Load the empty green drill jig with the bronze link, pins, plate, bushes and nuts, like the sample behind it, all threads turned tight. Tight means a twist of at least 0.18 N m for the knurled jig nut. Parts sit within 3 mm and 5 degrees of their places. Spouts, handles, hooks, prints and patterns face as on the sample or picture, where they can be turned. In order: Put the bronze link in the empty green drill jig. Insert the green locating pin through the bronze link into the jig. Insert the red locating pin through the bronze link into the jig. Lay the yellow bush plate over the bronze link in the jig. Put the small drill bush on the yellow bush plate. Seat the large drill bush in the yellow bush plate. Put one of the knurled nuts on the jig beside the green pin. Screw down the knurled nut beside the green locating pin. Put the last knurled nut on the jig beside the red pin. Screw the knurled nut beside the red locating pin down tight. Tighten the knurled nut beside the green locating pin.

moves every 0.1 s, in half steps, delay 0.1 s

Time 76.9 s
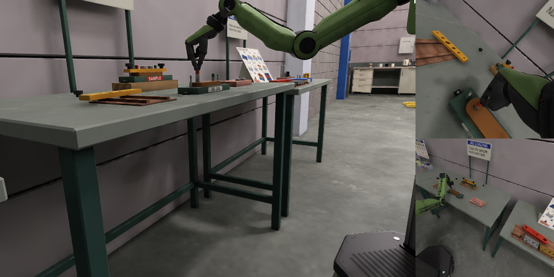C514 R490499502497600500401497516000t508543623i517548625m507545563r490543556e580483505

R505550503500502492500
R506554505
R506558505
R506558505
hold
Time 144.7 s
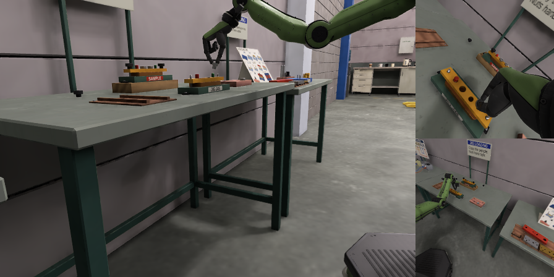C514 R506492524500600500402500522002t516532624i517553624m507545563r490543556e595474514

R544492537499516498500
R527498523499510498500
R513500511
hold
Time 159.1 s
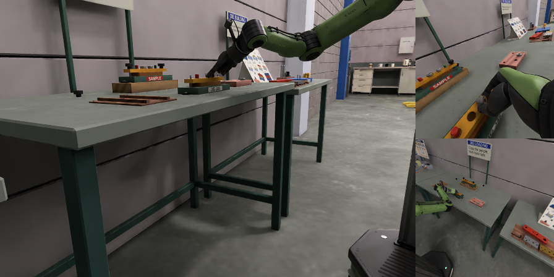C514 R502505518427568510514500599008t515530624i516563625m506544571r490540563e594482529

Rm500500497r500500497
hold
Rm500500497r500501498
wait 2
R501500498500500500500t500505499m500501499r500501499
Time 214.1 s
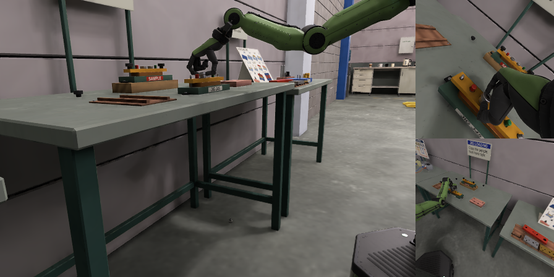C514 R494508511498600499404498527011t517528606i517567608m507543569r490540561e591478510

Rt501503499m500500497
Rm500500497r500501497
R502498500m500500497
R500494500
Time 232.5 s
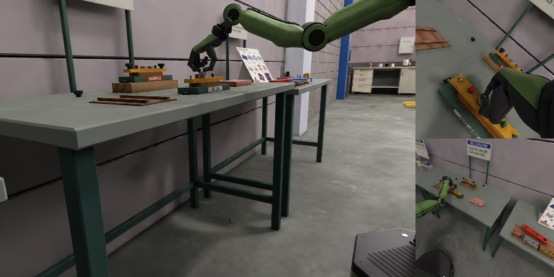C514 R494505512498600500403498526000t518538604i519558605m507543572r490540563e590476510

Rm500500497r500500497
R504520501t501499501i500499502m500500497
Rt500498502i499500503m500500497r500501497
Rt500497502m500500497
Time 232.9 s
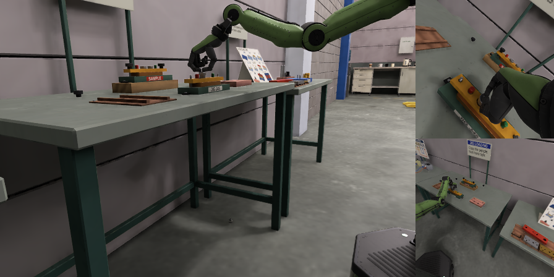C514 R494505512498600500403498526000t518540603i519556604m507543568r490540560e590476510

Rt500496502i499502503m500501498r500501499
Rm500501500r500501501
Rt500496502m500500502r500500502
Ri499503503m500499503r500500503
Rm500499503
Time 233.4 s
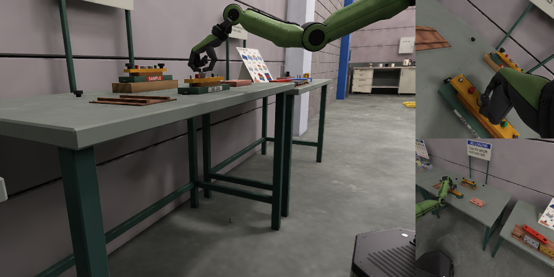C514 R494505511498600500403498526000t518538604i519557605m507544567r490541560e590476510

Rt500497502m500500503r500499502
R502516502r500499502
R502508502m500500502
R502494500r500500502
R502476498
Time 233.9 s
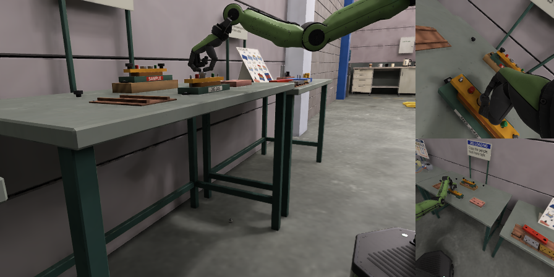C514 R494505511499600500403499526000t518537605i519557605m507543571r490540563e589476510

R500466498t500498501i500502501m500500502r500500503
R500470498500498500500
R500482498m499500502
hold
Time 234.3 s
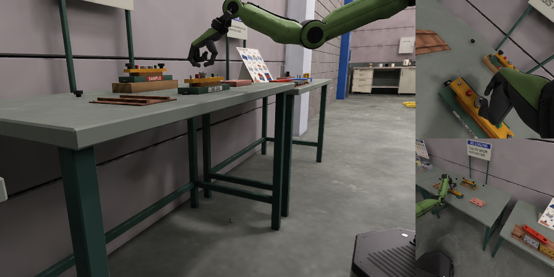C514 R495500511500600500403500525002t518534606i518560608m507543573r490540566e588474510

hold
R500500500t503502503i501498501
hold
Rt502502503
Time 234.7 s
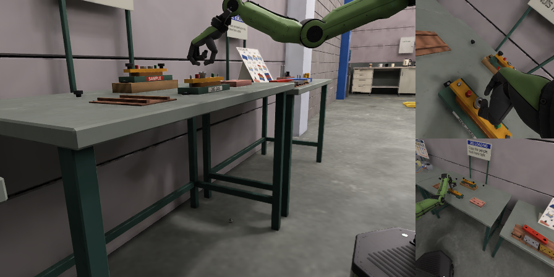C514 R494499511500600500403500525002t519535608i519560608m506543574r490540566e588473509

Rt501502503i501498501
Rt501502503i501498501
Rt501502503i501498501
Rt500502503i501498501
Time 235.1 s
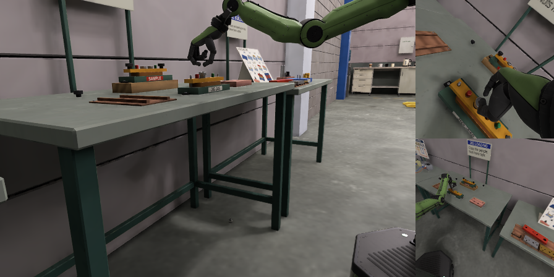C514 R494499511500600500403500525000t521537611i520558609m506543574r490540566e588473509

Rt500502502i501498500
Rt500502502i501498500
Rt500502502i501498500
Rt500502502i500498500
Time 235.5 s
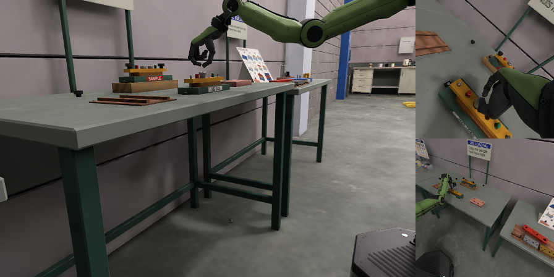C514 R494499511500600500403500525000t521539614i521555610m506543574r490540566e588473509

Rt500502502i500498500
R500500500500500502500t500502502i500498500
R502500500502498510500t500502502i500498500
R506498499504496522500t500502502
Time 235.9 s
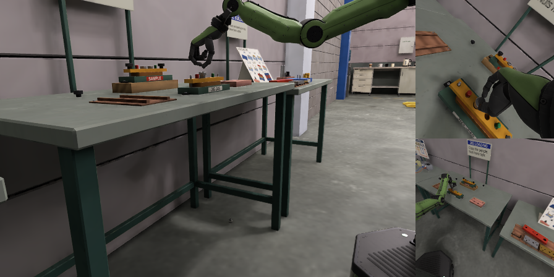C514 R494499511499600500403499525000t521541617i522553610m506543574r490540566e588473509

R508498498506494531500t500503501i499498500
R508500498508492537500t500504500
R508500498507492533500t500505500
R505500497505492525500t501506500i500498500
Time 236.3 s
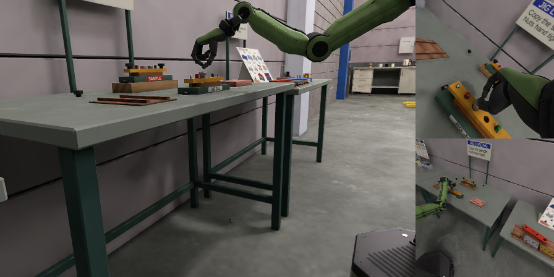C514 R495499511478598504405478521000t521542620i521553611m506543574r490540566e596486513

R502500498503494514500t501506499
Rt500505499i500498500
R500500500500500500500t500504499i500498500
R502500500500500500500
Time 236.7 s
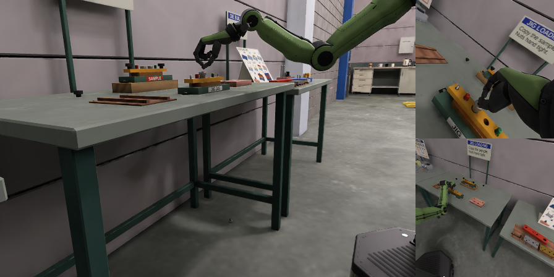C514 R495498511467594506407466516000t520544621i521554613m506543574r490540566e600492515

Rt499504499i500498500
R500500500t497502500i500498500
Ri500498500
Rt510503500i501511506m500501506r500500501
Rt531519491i502541508m499510531r499500518
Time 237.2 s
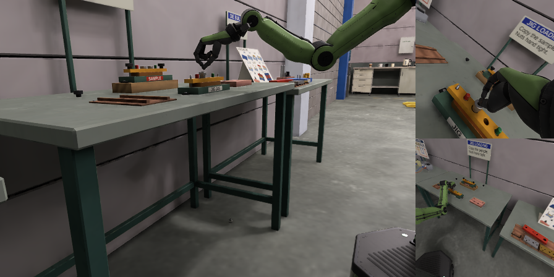C514 R495498511466594506407466516000t519544622i522554615m506543574r490540566e600492515

Rt542533478i505569497m498552551r497523546
Rt533543465i504572479m498596530r494574547
Rt507545459i503548476m500594499r493601513
Rt495530471i501521483m501557480r495580485
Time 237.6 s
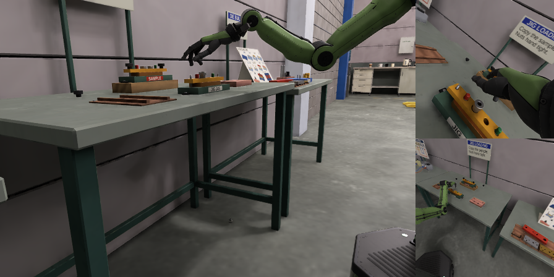C514 R495498511466594506407466516027t566581595i526630609m503614626r486585621e600492515

Rt494513487i499503497r499528487
Rt498499501i496489510m500501499r500503497
Rt499486510i491462523m499462518r501474515
Rt490472513i492432523m500413505r504432510
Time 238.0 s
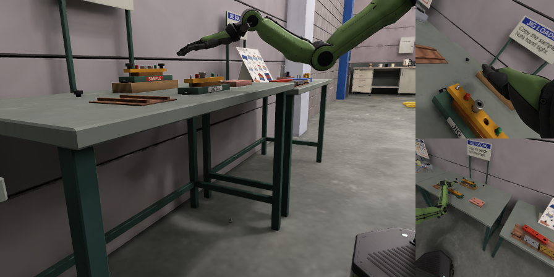C514 R495498511466594506407466516019t558598580i522624615m504639614r483632609e600492515

Rt477460508i496426511m502406470r507409476
Rt468457496i499453500m503438450r506432450
Rt475471494i499480497r504471456
Rt487484494i499494498
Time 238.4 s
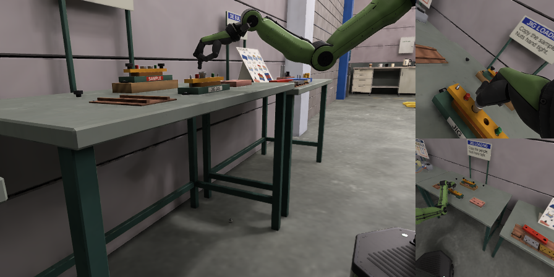C514 R495498511466594506407466516000t532556585i517554626m506545582r490541579e600492515

Rt495495497m500499496r500499493
R500502500t497496498i501494498
R506506499i501496499
R510510498i501496499
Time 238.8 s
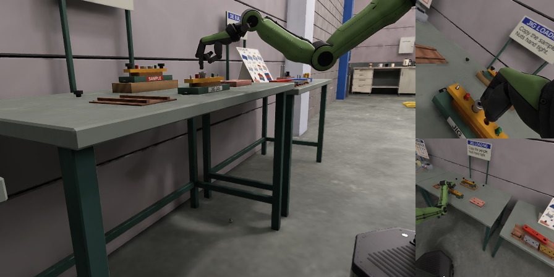C514 R496499511466594506407466516000t522545581i517549625m506543575r490540567e601492515

R508512498
R504512499i499500500
R502514500i499501500
R500514500
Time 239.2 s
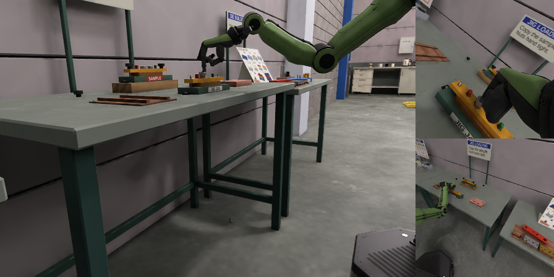C514 R497501511466594506407466516000t521544581i517547624m506543575r490540567e602494516

R500516502
R498520502i500503501
R498520502
R498522502i499504502
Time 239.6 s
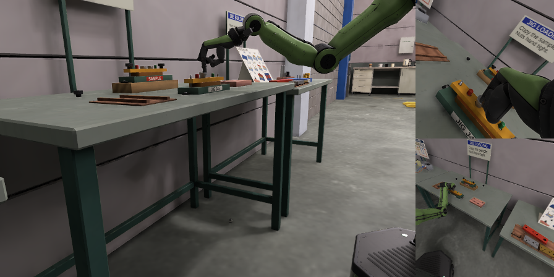C514 R497502510465594506408465516000t521544581i518546624m506543575r490540567e603494516

hold
Ri499503501
Ri500502501
hold
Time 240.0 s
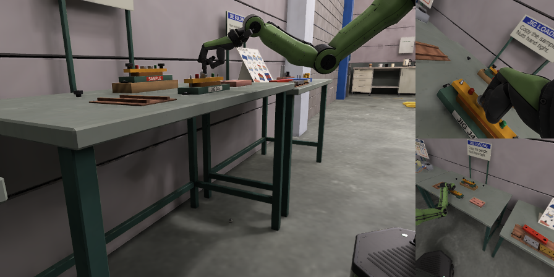C514 R497503510466594506408465516000t521544581i517546624m506543575r490540567e603495516

hold
R497510505i499503501
R495508505
R493506506i499504501
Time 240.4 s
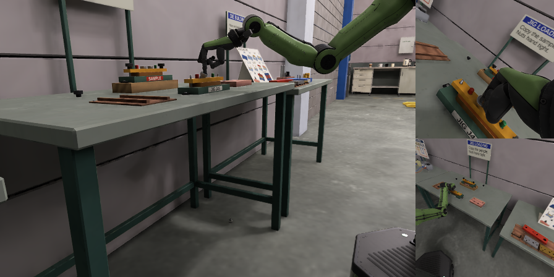C514 R497503511466594506408465516000t521544580i518545624m506543575r490540567e603494516

R493504504
R493502504
R491502504i499505501
R491500504i498508502
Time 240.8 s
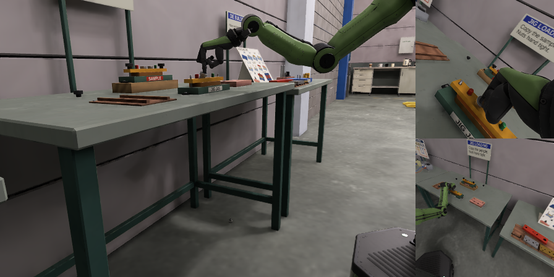C514 R496502511466594506407466516000t521543580i518543623m506543575r490540567e602493516

R493500506i498509503
Ri498510503
hold
R496504503
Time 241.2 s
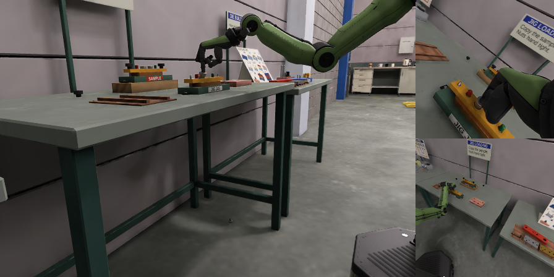C514 R495502511466594506407466516000t521544580i518544623m506543575r490540567e601493516

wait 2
R495506503
R493508506i498509503
R493512506
R495516505i498510503
R497518505i497513504
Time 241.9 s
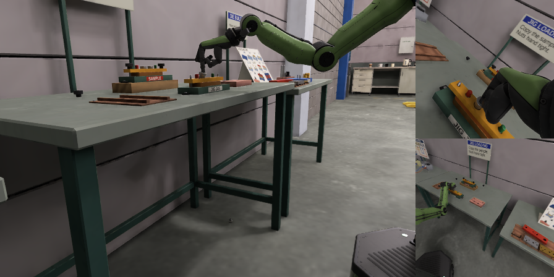C514 R495502511466594506408465516000t521544580i518543623m506543575r490540567e601493515

R495520505
Ri497514504
R495520505i497515504
hold
Ri497515504
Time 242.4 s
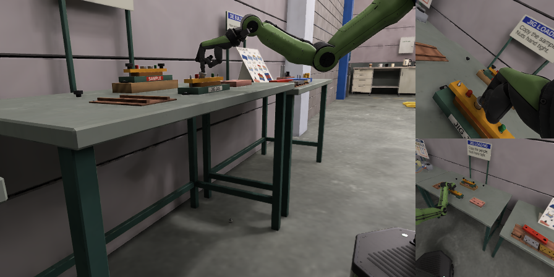C514 R495502511465594506408465516000t521544580i518544623m506543575r490540567e601493516

Ri497516504
hold
Ri497517504
R493524506
R493526506i497518504
